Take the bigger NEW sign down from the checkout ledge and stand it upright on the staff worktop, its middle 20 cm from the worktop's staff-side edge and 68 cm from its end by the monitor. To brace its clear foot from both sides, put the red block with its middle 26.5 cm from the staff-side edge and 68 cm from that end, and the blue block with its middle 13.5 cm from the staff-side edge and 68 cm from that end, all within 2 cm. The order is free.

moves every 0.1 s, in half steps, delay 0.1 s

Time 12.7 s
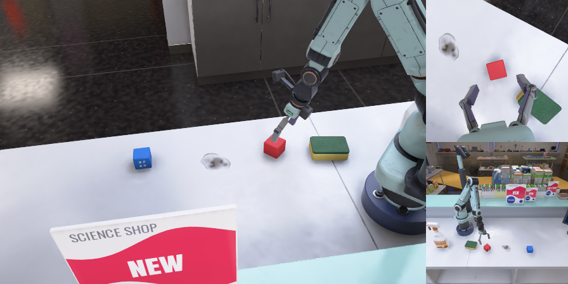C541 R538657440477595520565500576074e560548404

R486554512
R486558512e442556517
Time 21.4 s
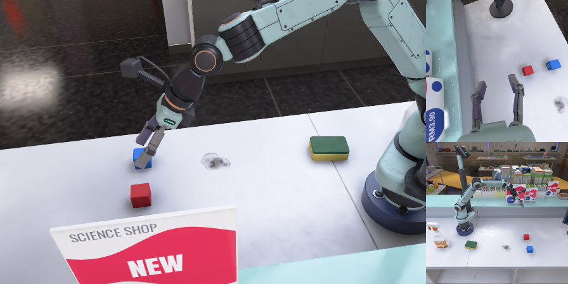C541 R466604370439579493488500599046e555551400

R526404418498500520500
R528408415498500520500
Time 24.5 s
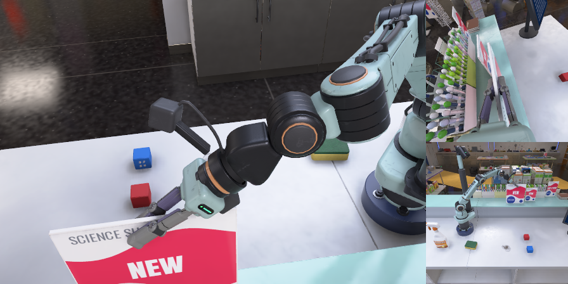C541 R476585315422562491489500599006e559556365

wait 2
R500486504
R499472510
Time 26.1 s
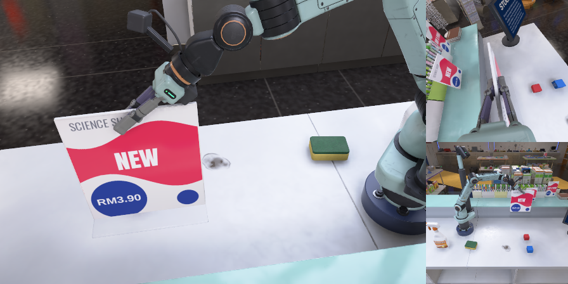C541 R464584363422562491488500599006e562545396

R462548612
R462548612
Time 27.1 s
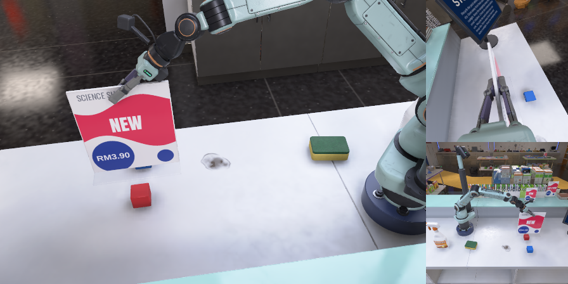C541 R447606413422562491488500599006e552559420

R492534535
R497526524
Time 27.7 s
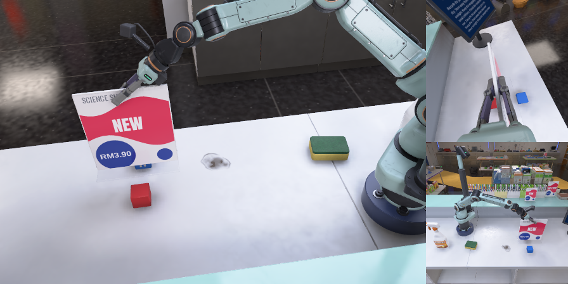C541 R445613421422562491489500599006e550564424

hold
R502510502
R502524502
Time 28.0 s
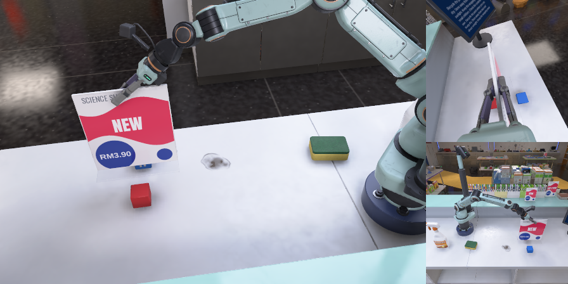C541 R445613421422562491489500599006e550564424

R502538504
R502544502
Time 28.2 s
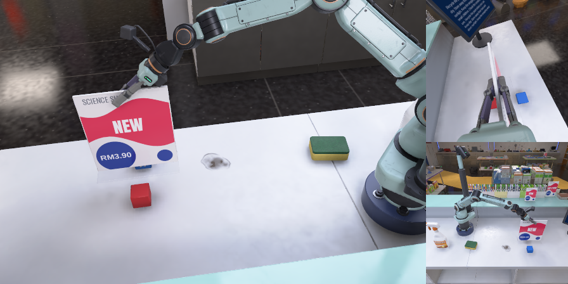C541 R445615422422562491489500599006e549565424

R502546502
R502546500
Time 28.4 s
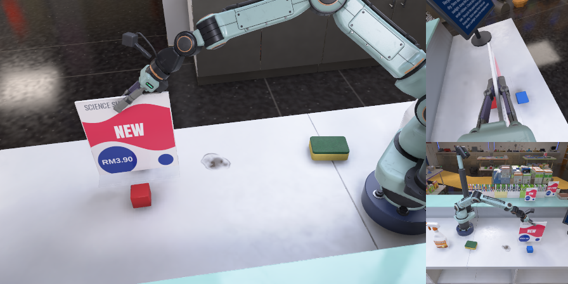C541 R445619422422562491489500599006e549566425

R500538498
R500528500500498500531
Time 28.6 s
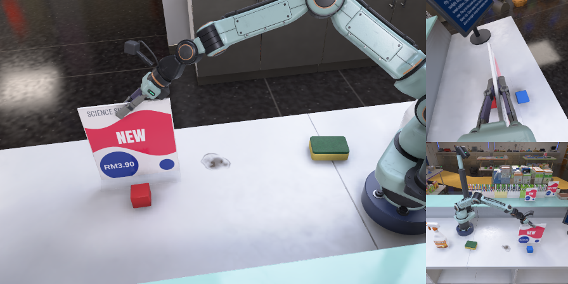C541 R445624422422562491489500599006e548568426

R500516500
R500506502500500500500
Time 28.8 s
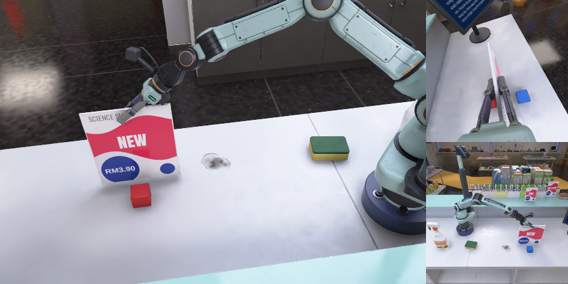C541 R445627422422562491488500599006e547570426

R500502500
hold
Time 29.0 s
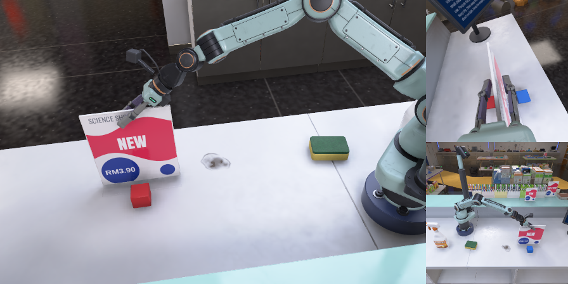C541 R445627422422561490488500599033e547570426

hold
hold
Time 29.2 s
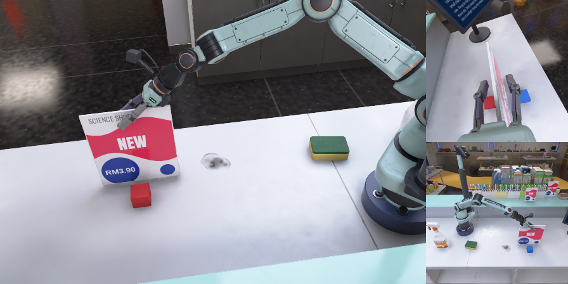C541 R445628422422562491488500599037e547570426

hold
R516486502500500500540
R534472504500500500540
R558454507500500500540
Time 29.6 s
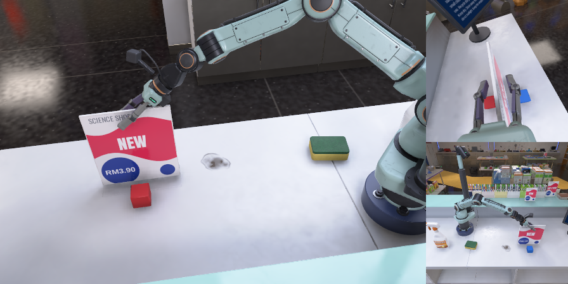C541 R446627422422562491488500599037e547569426

R571446508500500500540
R577440509500500500538
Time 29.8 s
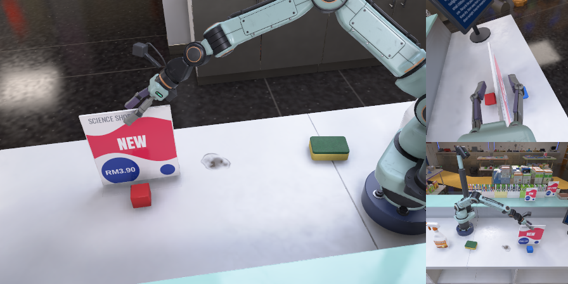C541 R450623422422561491488500599054e552564427

R577440509
R568448508
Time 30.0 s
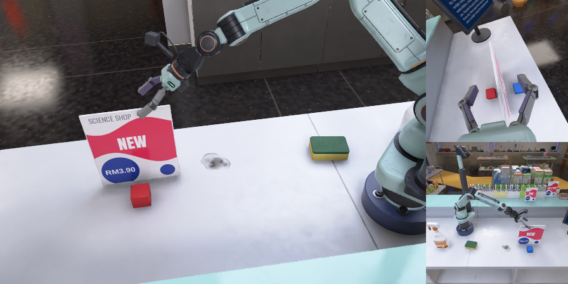C541 R458618423421561491488500599078e558558427

R556458505
R534474502
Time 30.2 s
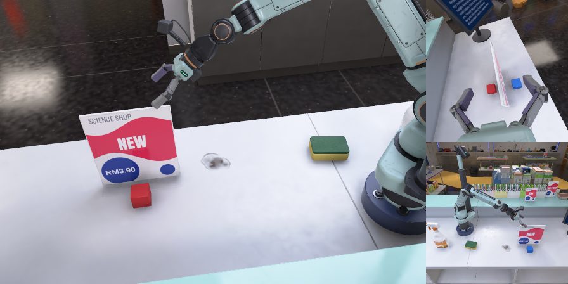C541 R464612424421561491488500599092e565552426

hold
hold
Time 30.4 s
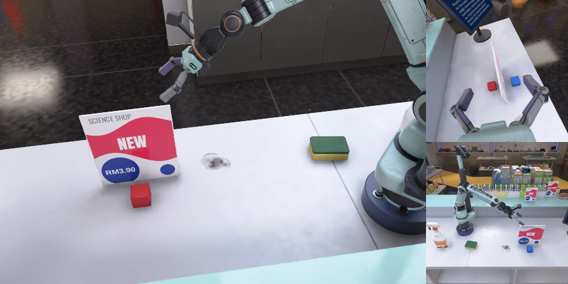C541 R468609424421561491488500599092e569549425

hold
hold
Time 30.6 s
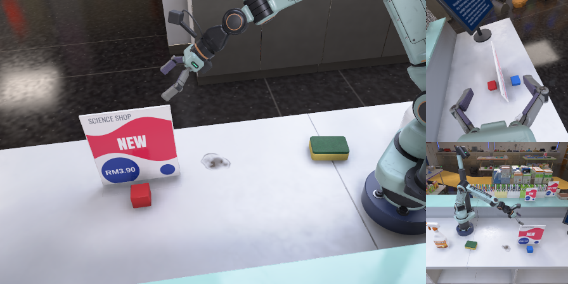C541 R469609424422561491488500599092e569549424

hold
hold
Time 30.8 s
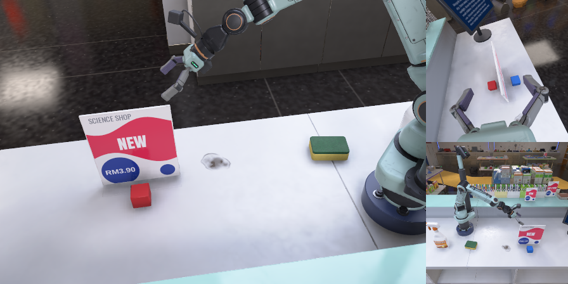C541 R469609424422561491488500599092e569549424

hold
hold
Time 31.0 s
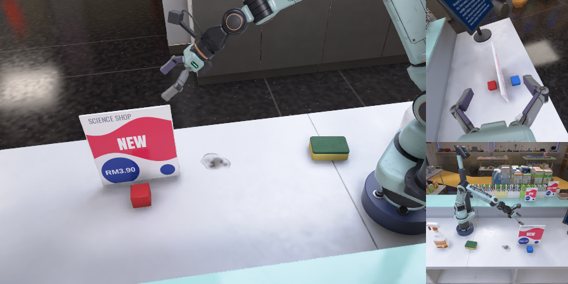C541 R469609424422561491488500599092e569549424

hold
hold
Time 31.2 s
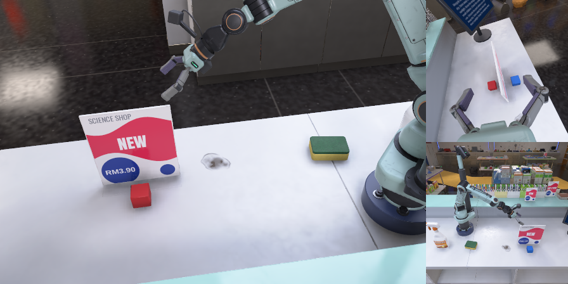C541 R469609424422561491488500599092e569549424

done
